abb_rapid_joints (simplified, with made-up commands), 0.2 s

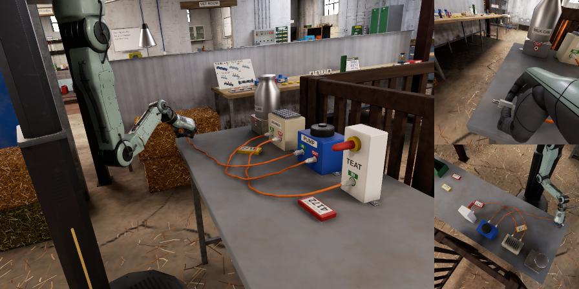R joints -36 -4 115 -19 -72 66, 513 270 19, 15 43 -89, 93 -37 -2, 3, tips 22 39 128, 24 70 131, 8 52 79, -14 49 71. Torso joints 680. Base. Camera -130 -1016 482, 51 79 -34, 82 -57 -9
MoveAbsJ [-35.9,-3.7,115.3,-18.6,-71.7,66.4], v10, fine, tool0;
g_MoveTo 3.1;
Set_thumb [22.5,38.9,128.1];
Set_index [24.2,69.8,130.9];
Set_middle [8.3,52.3,78.8];
Set_ring [-13.9,49.2,70.6];
Set_torso [680.3];
Set_base [0.0,0.0,0.0];

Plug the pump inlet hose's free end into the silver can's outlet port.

MoveAbsJ [-33.5,-3.5,118.3,-15.7,-73.2,71.0], v150, fine, tool0;
g_MoveTo 0.0;
Set_thumb [23.5,46.1,125.0];
Set_index [25.3,61.3,126.8];
Set_middle [8.3,53.3,75.8];
Set_ring [-13.8,50.2,67.6];
Set_base [0.3,0.0,0.0];
